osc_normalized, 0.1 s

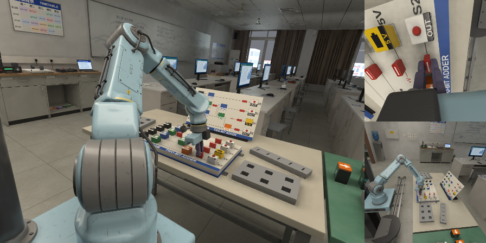R 530 76 52, 1 -19 -98, -100 -1 -1, 11. Base. Camera -128 -248 415, 80 52 -31, 56 -83 7

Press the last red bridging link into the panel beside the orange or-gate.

[0.002, 0.001, -0.020, 0.000, 0.000, 0.000, 1.00, 0.000, 0.000, 0.000]
